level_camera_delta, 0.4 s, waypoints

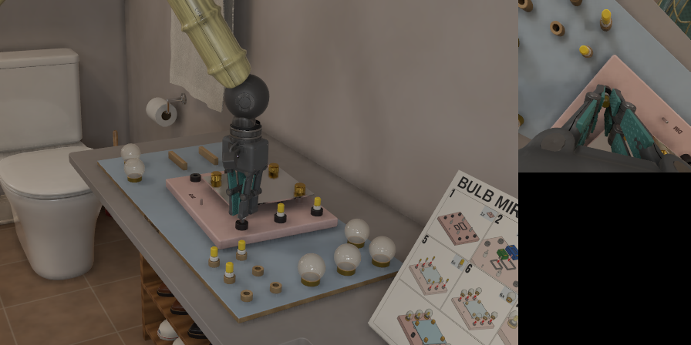R -10 567 1205, 0 100 0, -77 0 64, 12. Camera 652, 1 38 93, 100 -4 0

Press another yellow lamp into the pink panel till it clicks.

R500502498500500500489
